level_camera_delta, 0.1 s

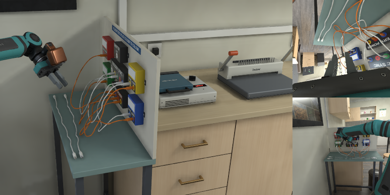R -334 593 1473, 66 65 -38, 50 0 87, 21. Base. Camera 797, 1 40 92, 100 -3 0

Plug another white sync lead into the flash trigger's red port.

R498527448499522500500 B500500500
